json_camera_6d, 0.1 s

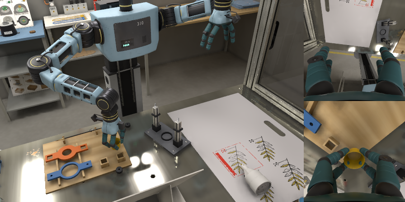R -153 176 1021, 4 82 57, 37 -54 75, 22, tips 19 -19 130, 19 20 130, -19 19 130, -19 -20 130. L 273 -246 1013, 4 82 57, -87 31 -38, 112, tips 19 66 131, 19 -66 131, -19 -66 131, -19 66 131. Base. Camera 794, -4 -82 -57
{"right": {"position": [-0.153, 0.176, 1.021], "rotation": [-0.927, -0.181, 0.328, 0.372, -0.542, 0.753], "gripper": 0.022, "thumb": [0.019, -0.019, 0.130], "index": [0.019, 0.020, 0.130], "middle": [-0.019, 0.019, 0.130], "ring": [-0.019, -0.020, 0.130]}, "left": {"position": [0.273, -0.246, 1.013], "rotation": [0.489, 0.485, -0.725, -0.871, 0.308, -0.382], "gripper": 0.112, "thumb": [0.019, 0.066, 0.131], "index": [0.019, -0.066, 0.131], "middle": [-0.019, -0.066, 0.131], "ring": [-0.019, 0.066, 0.131]}, "base": [0.000, 0.000, 0.000]}

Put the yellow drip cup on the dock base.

{"right": {"position": [-0.096, 0.129, 1.019], "rotation": [-0.931, -0.176, 0.321, 0.364, -0.545, 0.756], "gripper": 0.008, "thumb": [0.019, -0.011, 0.128], "index": [0.019, 0.005, 0.126], "middle": [-0.019, 0.005, 0.125], "ring": [-0.019, -0.005, 0.126]}, "left": {"position": [0.274, -0.246, 1.013], "rotation": [0.489, 0.485, -0.725, -0.871, 0.307, -0.383], "gripper": 0.112, "thumb": [0.019, 0.066, 0.131], "index": [0.019, -0.066, 0.131], "middle": [-0.019, -0.066, 0.131], "ring": [-0.019, 0.066, 0.131]}, "base": [0.000, 0.000, 0.000]}
